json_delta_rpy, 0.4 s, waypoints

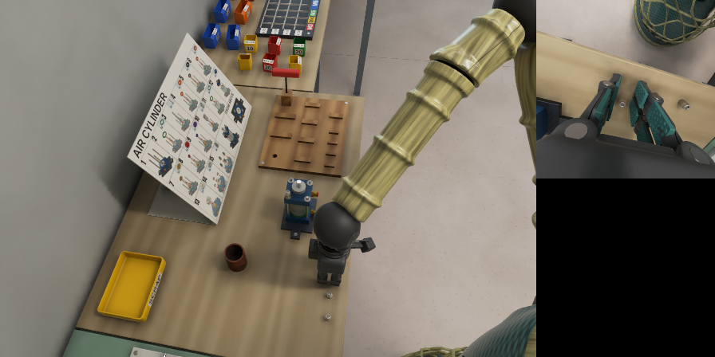R 508 -65 21, -1 0 -100, -34 94 0, 26. Base. Camera 403 275 921, 33 -46 -83, -86 -51 -7

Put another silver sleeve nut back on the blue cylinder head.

{"arm": {"position": {"x": 0.5, "y": 0.6, "z": -1.1}, "rotation": {"roll": 0.1, "pitch": -0.1, "yaw": 0.0}, "grip": 0.00}, "base": {"forward": 0.1, "left": 0.0, "turn_left": 0.0}}
